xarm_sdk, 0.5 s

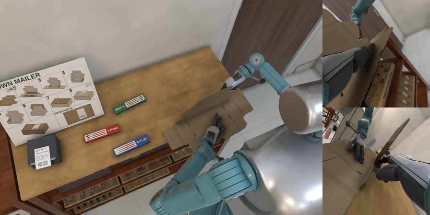R 483 -96 844, -4 32 -95, -11 94 32, 0, tips 33 78 94, 29 112 120, 5 40 64. L 339 35 756, 23 -23 -94, -66 68 -33, 30, tips 56 -104 74, 27 -143 97, 4 -154 101. Base. Camera -40 516 1964, 45 -23 -87, -40 -91 3
right.set_servo_cartesian([482.5, -96.5, 843.7, 161.1, 0.0, -173.6])
right.set_gripper_position(0)
right.move_thumb(32.6, 78.5, 93.9)
right.move_index(28.7, 111.6, 120.4)
right.move_middle(5.4, 40.0, 64.3)
left.set_servo_cartesian([339.3, 35.4, 755.6, -160.9, 0.3, -135.9])
left.set_gripper_position(262)
left.move_thumb(55.6, -103.8, 74.2)
left.move_index(27.0, -142.9, 97.0)
left.move_middle(4.2, -153.8, 101.1)
base.move(0.0, 0.0, 0.0)

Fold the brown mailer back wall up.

right.set_servo_cartesian([442.6, -92.3, 819.9, 164.5, 0.0, -176.2])
right.move_thumb(32.6, 78.1, 94.7)
right.move_index(29.7, 110.6, 120.9)
right.move_middle(5.5, 40.0, 65.1)
left.set_servo_cartesian([335.7, 39.1, 743.7, -164.9, 0.3, -135.9])
left.set_gripper_position(129)
left.move_thumb(54.9, -103.8, 74.6)
left.move_index(26.7, -134.7, 105.5)
left.move_middle(6.1, -140.1, 114.5)
